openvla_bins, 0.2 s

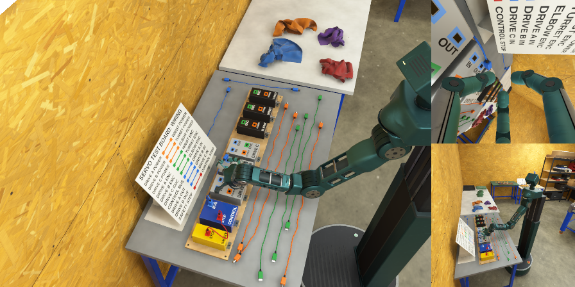R 46 87 1712, -27 -38 88, -6 -91 -42, 27, tips 0 -22 153, 19 11 152, -19 11 152. Base. Camera 1556, -5 -62 -78

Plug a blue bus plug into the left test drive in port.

126 124 135 119 132 172 48 128 128 128 128 128 128 128 128 128 128 128 128
